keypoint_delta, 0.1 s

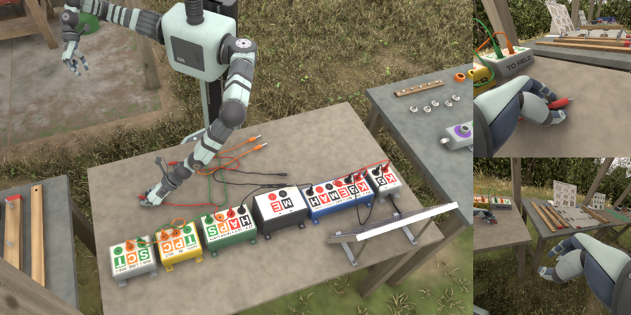R -620 983 1137, 44 85 -29, -54 0 -84, 14, tips 12 21 104, 13 58 105, 6 36 62, -8 34 55. L -355 1228 693, -66 71 23, 33 0 94, 17, tips 14 -18 105, 13 -60 105, 6 -36 62, -8 -34 55. Base. Camera 1238, 0 81 58, 100 0 0

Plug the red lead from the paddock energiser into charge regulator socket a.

R500500499502500505497501497t500500500i500500500m500500500r500500500 L499502500500500495504500507t499495500i500504500m500500500r500500500 B500500500
